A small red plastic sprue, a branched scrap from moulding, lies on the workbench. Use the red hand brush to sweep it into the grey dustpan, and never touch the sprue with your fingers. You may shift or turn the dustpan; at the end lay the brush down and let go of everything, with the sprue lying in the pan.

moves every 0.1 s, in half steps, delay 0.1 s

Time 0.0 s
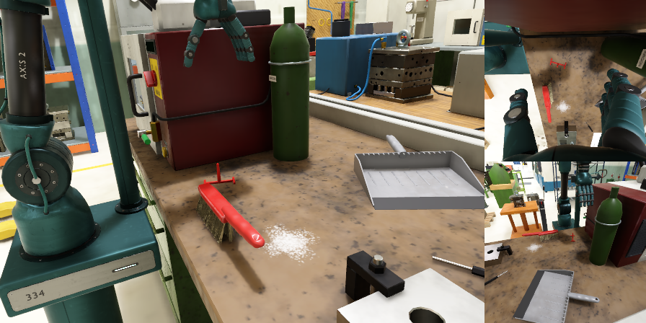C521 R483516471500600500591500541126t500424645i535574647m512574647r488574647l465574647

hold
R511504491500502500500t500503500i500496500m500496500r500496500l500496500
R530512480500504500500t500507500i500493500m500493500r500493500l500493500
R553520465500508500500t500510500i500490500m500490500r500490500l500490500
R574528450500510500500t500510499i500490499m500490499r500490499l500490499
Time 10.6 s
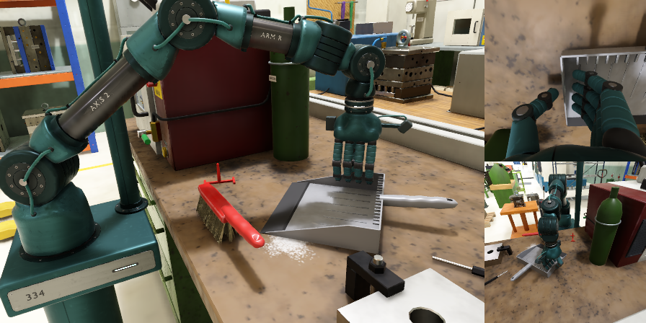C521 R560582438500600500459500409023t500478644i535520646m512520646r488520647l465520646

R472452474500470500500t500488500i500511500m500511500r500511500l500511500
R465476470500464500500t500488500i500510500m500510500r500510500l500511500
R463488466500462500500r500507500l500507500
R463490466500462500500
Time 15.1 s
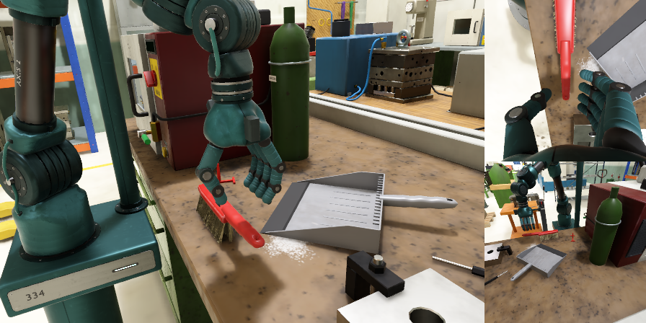C521 R494563378500600500591500542044t500467644i535530646m512530646r488530647l465530646

R500558503t500505500i500496500
R499544502t500503499i500499500m500499500r500499500l500499500
R500530500t500511497i500497499m500497499r500496499l500497499
R500518500t500501500i500501500m500501500r500499500l500501500
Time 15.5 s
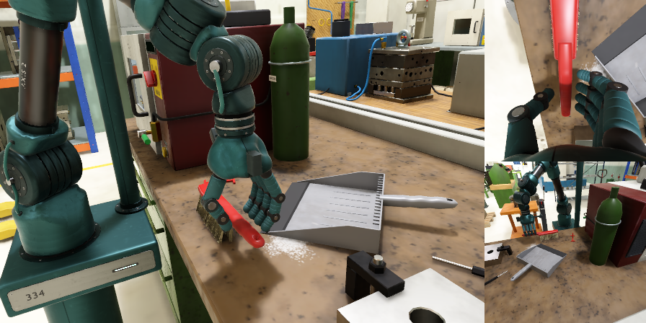C521 R494575378500600500591500542035t500472644i535526646m512525646r488525647l465526646

R500508500t500506499i500498500m500498500r500497500l500498500
Rt500498502i500500501m500500501r500501501l500500501
Rt500498501i500501500m500501500r500500501l500501500
Rt500501501i500498500m500498500r500497500l500498500
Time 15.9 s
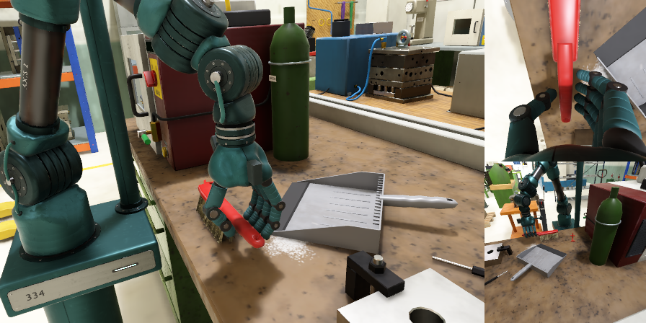C521 R494578378500600500591500542031t500475644i535525646m512525647r488524647l465525647

Rt500504500i500496500m500495500r500494500l500495500
Rr500494499
Rt500505500i500496500m500495500r500494499l500496500
Rt500505500i500496500m500495500r500494500l500495500
Ri500496500m500495500l500495500
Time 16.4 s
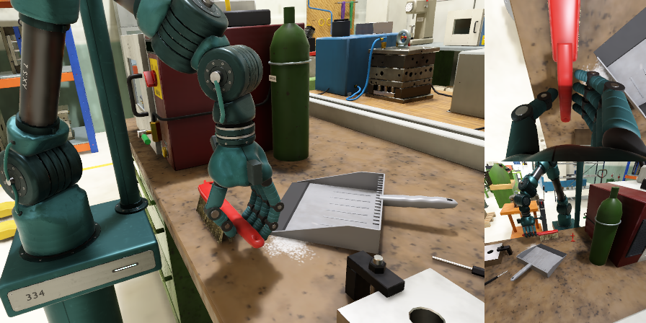C521 R494578378500600500591500542023t500478644i535522646m512520647r488518646l465520646

Rt500499500i500496500m500495500r500501500l500495500
Rt500499500i500496500m500500499l500495500
Ri500496500m500501500l500499500
Ri500496500m500501500l500501500
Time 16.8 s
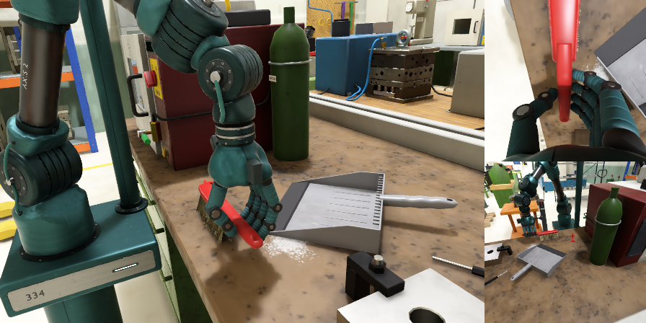C521 R494578378500600500591500542020t500478645i535517646m512517647r488517647l465516647

Rt500507498i500499499m500497499r500497499l500498499
Rt500515494i500496498m500493498r500493498l500494498
Rt500523490i500492497m500490497r500491497l500491497
Rt500522490i500491497r500492497l500490497
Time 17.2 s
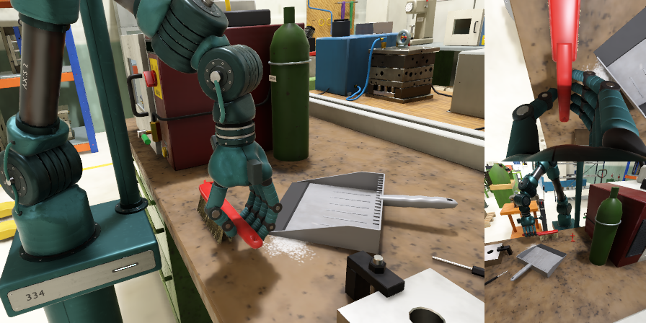C521 R494578378500600500591500542018t500480644i535517646m512516646r488516646l465515647

hold
Ri500491497r500492497
Rl500490496
Rt500520491
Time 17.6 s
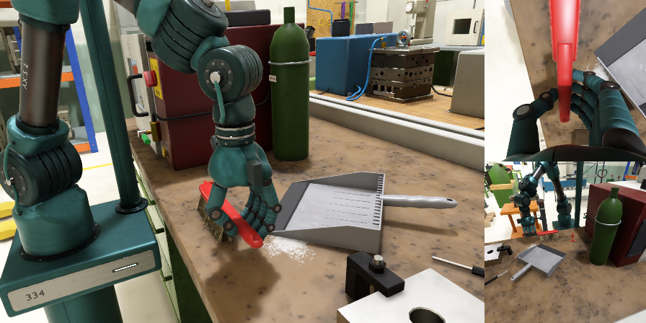C521 R494578378500600500591500542017t500481644i535517646m512516646r488516646l465515647

hold
R500494500
R500474500
R500450503
R502428514502496501500
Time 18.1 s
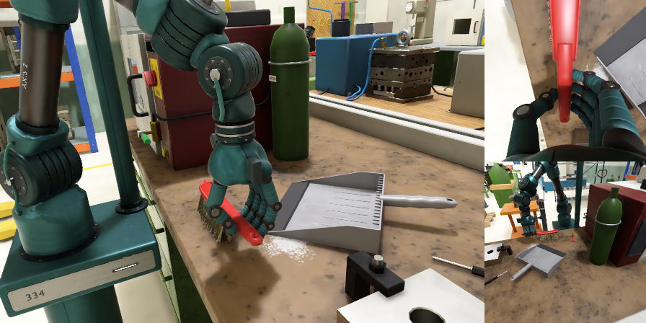C521 R494576378500600500591500542017t500481644i535517646m512516646r488515646l465514646

R502422531502490501500
R505434558502478501500i500489496m500490496l500492498
R509454583502468501500
R511472597502464501500
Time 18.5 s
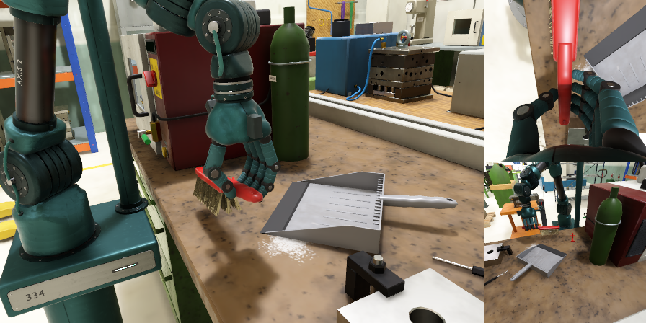C521 R495561385500600499587500549017t500481644i535517647m512516647r488515646l465514646

R510482604502462501500
R510488604502460501500
R512488603502460501500
R510486604502462501500
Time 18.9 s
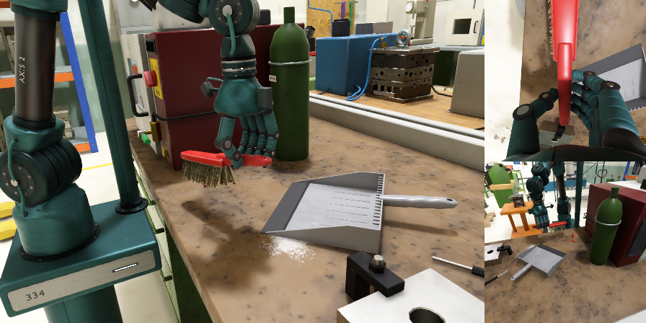C521 R497557406500600499570501571017t500481644i535517647m512516647r488515646l465514646

R510486604503462502500
R510486601503462502500
R512486603502460501500
R510486604502462501500
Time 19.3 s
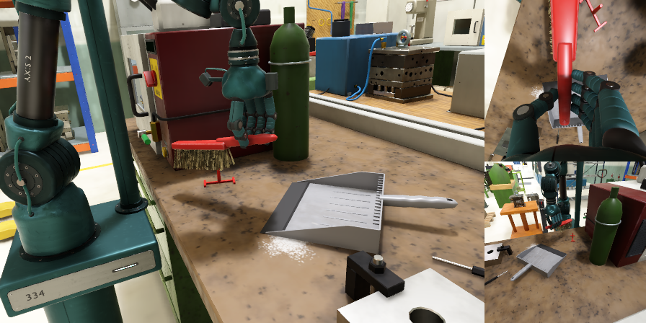C521 R499554428500600499548501588017t500481644i535517647m512516647r488515646l465514646

R510488604503462502500
R512488603503462502500
R512488603502460501500
R509492603502460501500
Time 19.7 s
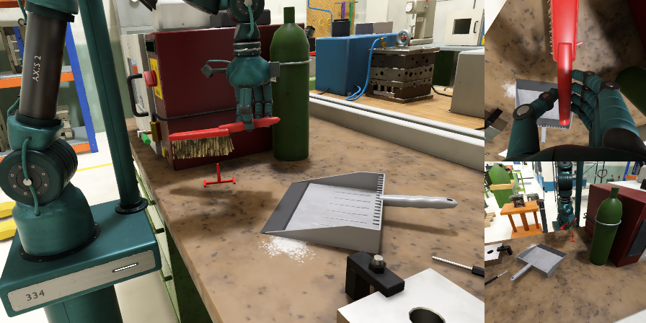C521 R502552450500600499521501598017t500481644i535517647m512516647r488515646l465514646

R510504599502464501500
R509528589502468501500
R507552572502474501500
R506572546502482501500
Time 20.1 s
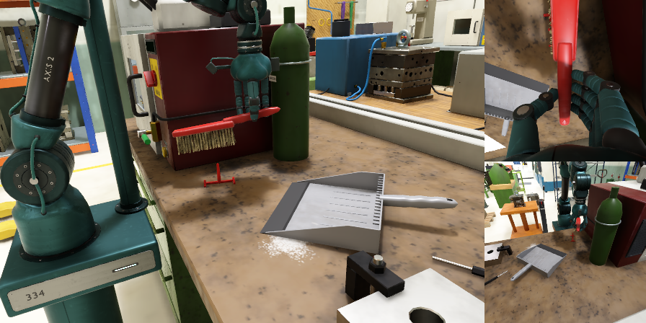C521 R504553471501600499494501600017t500481644i535517647m512516647r488515646l465514646

R502582524502490501500
R501582508
R500570503
R500552500
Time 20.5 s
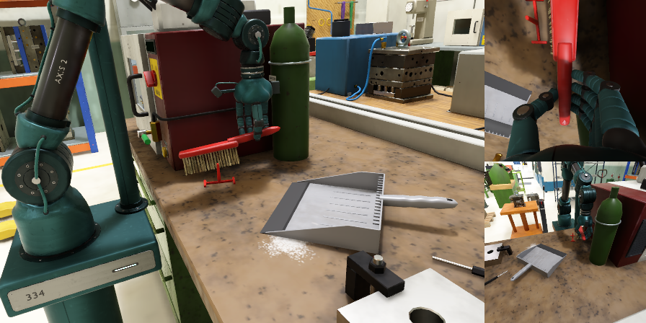C521 R504570478501600500485500599017t500481644i535517647m512516647r488515646l465514646

R498534499t500519492m500490496l500491496
R500518497
hold
R500500500
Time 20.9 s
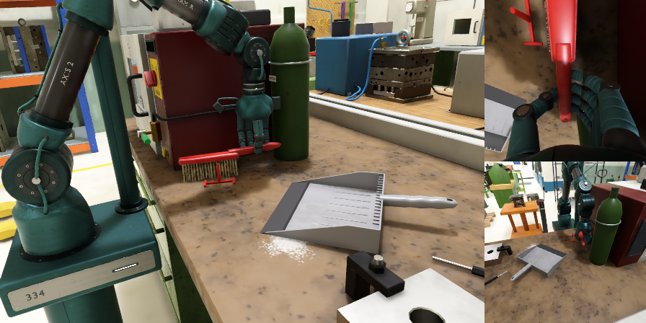C521 R504578478500600500485500599016t500481644i535515646m512515646r488516646l465515647

hold
Ri500492497l500489496
R501500486
R504500464
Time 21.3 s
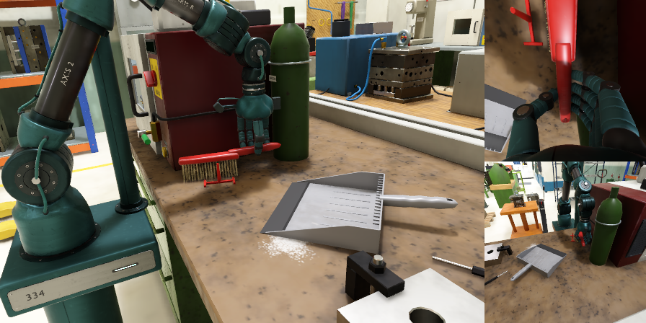C521 R504578478500600500485500599016t500481644i535515646m512515646r488516646l465515647

R506500455500492500500
R502500464500480500500
R497500478500472497500
R494500488500470497500
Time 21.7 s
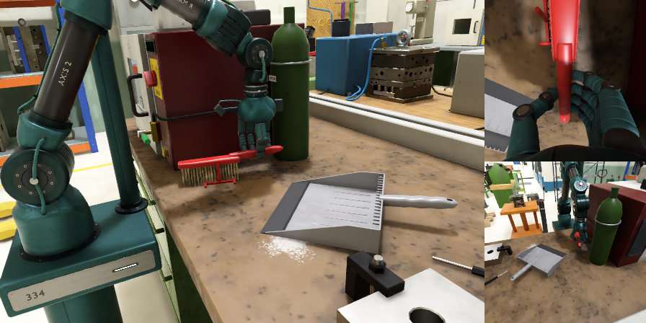C521 R505578470499600500479500598017t500481644i535516646m512516646r488515646l465515647

R494500491500468497500
R493500492498468499500
R495500494498470499500
R496500492501470498500
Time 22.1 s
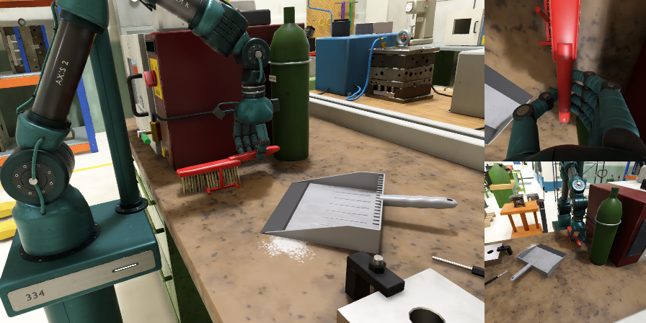C521 R504578468500600500458500591017t500481644i535516645m512516646r488515646l465514647

R497500490501468498500
R497500490500468500500
R497500490498468499500
R500500490500468497500
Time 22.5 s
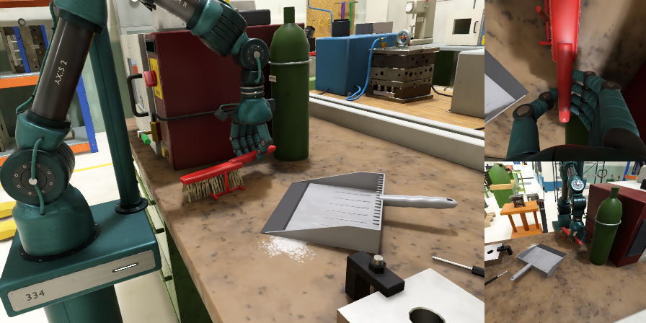C521 R503578466500600500439500579017t500481644i535516645m512516646r488515646l465514647

R502500487501470498500
R506500485501470498500
R510500483501468498500
R514500481500470500500
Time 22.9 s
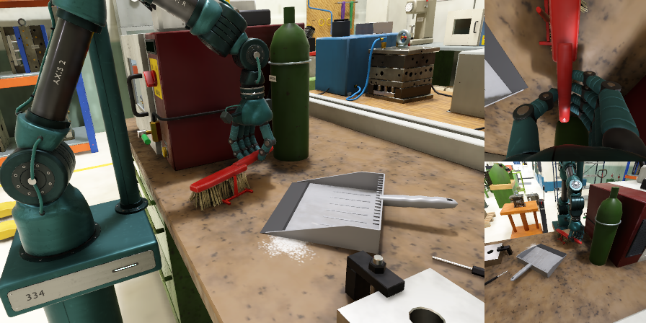C521 R503578463500600500423500563017t500481644i535516645m512516646r488515646l465514647

R521500478500470500500
R528500476500470500500
R531500478500476500500
R531502481501486498500
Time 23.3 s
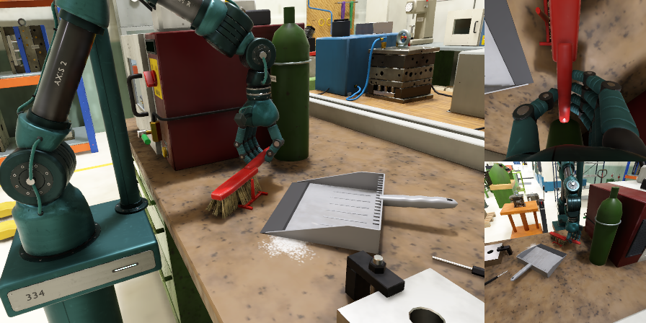C521 R508578459500600500411500545017t500481644i535516645m512516646r488515646l465514647

R523500489501494498500
R511500495
R492500504
R473500513
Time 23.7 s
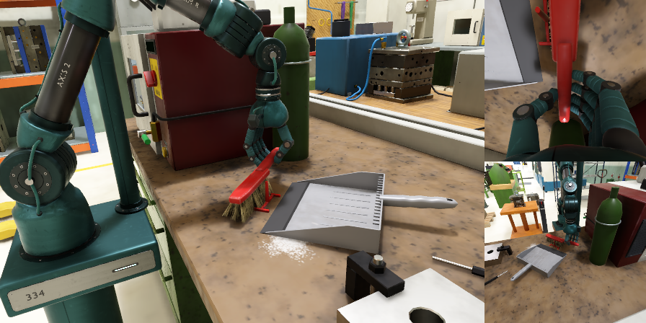C521 R512578456499600500408500539017t500481644i535516645m512516646r488515646l465514647

R456500520
R443500523
R445500521
R454500519i500492498r500492497l500489495
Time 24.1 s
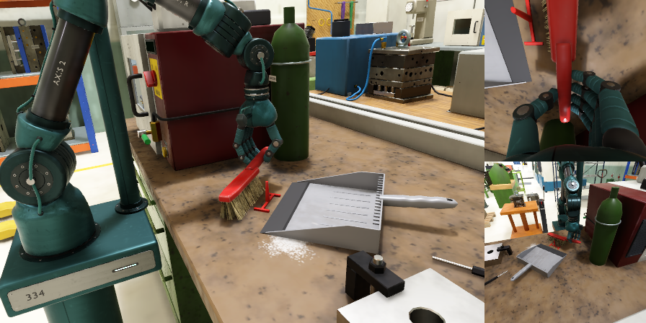C521 R504578460500600500408500539017t500481644i535516645m512515646r488515646l465515647

R471500513
hold
hold
hold
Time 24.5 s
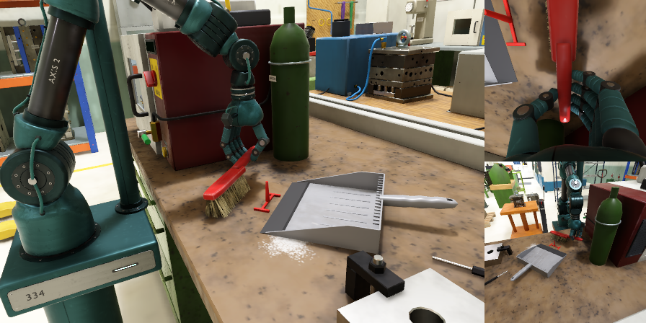C521 R497578462500600500408500539017t500481644i535516646m512515646r488515646l465515647

R547500480
R598500460
R643496441
R668492430
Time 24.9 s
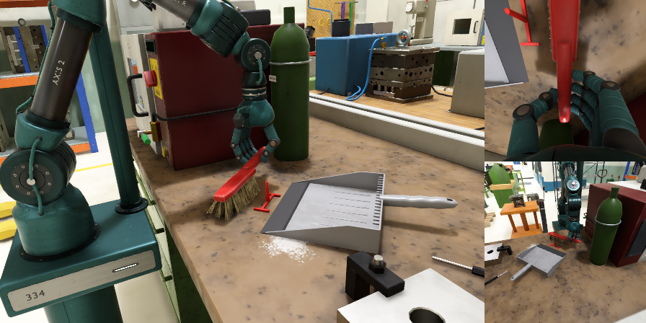C521 R507578459499600500408500539017t500481644i535516646m512516646r488515646l465514646

R654492432
R610498452
R564500473500498497500
R527502490
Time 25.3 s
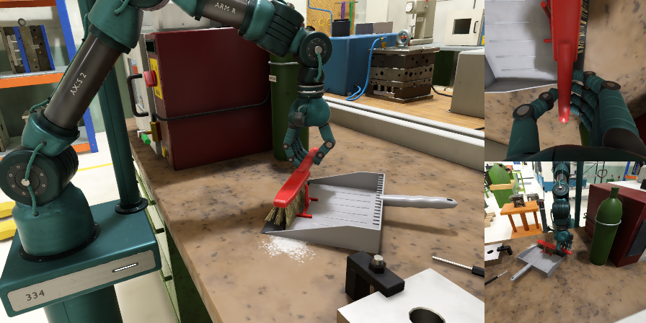C521 R537576446499600500408499539017t500480644i535517646m512516646r488515646l465514646

hold
hold
hold
hold
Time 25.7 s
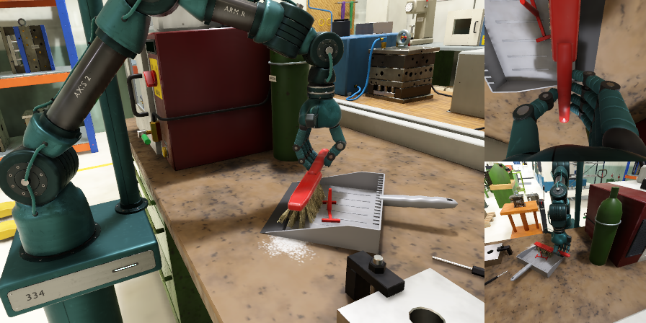C521 R540576444499600500408500539017t500480644i535516646m512516646r488515646l465514646

hold
R500498503
hold
hold
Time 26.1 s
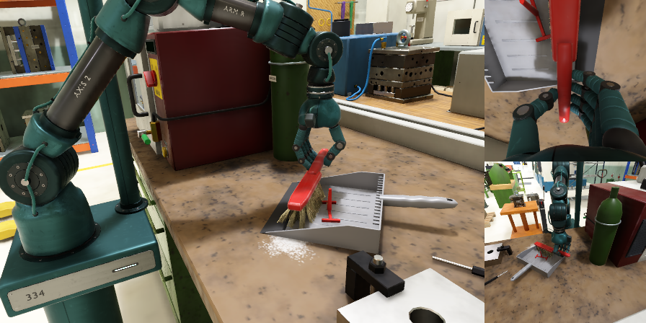C521 R540576445500600500408500539017t500480644i535516646m512516646r488515646l465514646

hold
R485486507
R473468510
R478440506501502498500
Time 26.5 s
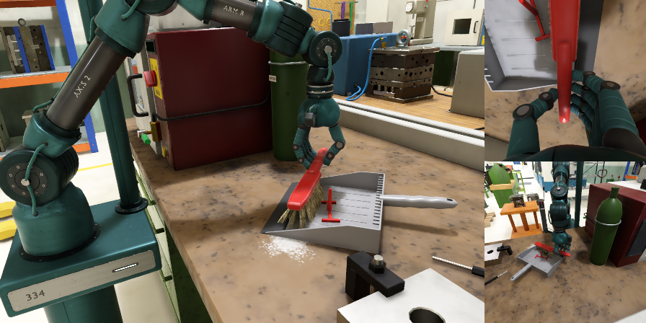C521 R539575445500600500408500539017t500480644i535516646m512516646r488515646l465514646

R488424496500506500500
R489434482499518502500t500519493i500490496l500491497
R482458470499530502500
R477480463499536502500
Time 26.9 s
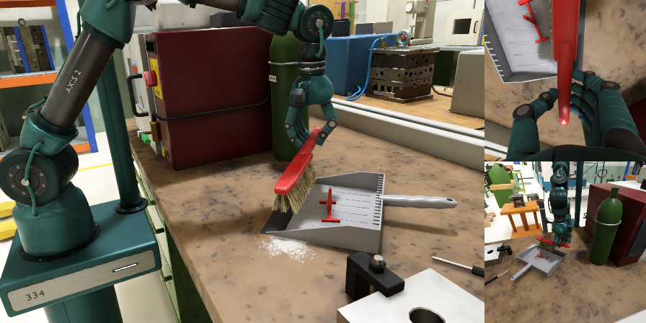C521 R535562445500600500410500544017t500480644i535517647m512516646r488515646l465513645

R476496462499538502500
R476504462499538502500
R477504461499538502500
R475504459497538500500
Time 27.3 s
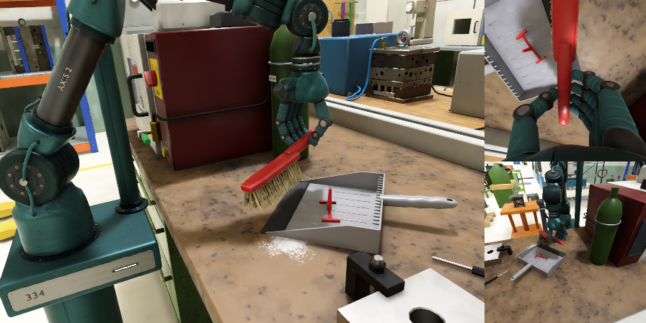C521 R531560437500600501426500567017t500480644i535516646m512515646r488515646l465513645

R474504461497538500500
R476504462499538502500t500520492r500493498l500492498
R477504461498538503500
R477502461498538503500
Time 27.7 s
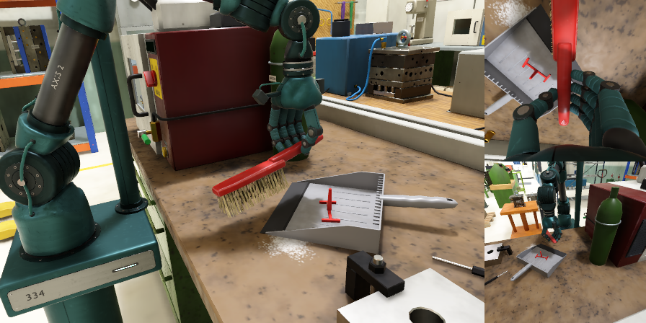C521 R525562428501600500447500585017t500480644i535516646m512515646r488514646l465513645

R477504461499538502500
R476504462499538502500
R476504462499538502500
R476504462499536502500
